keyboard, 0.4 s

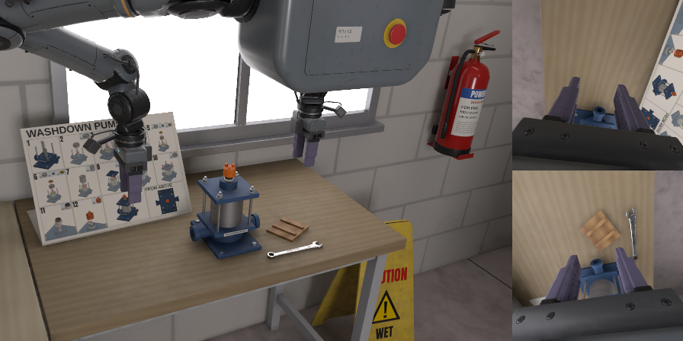R 177 565 1315, 0 100 0, 44 0 -90, 50. L -239 582 1077, 0 100 0, -48 0 88, 50. Base. Camera 1570, 4 42 91, 100 -9 0

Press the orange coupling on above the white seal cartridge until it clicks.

R> d52 f14 w19 q2
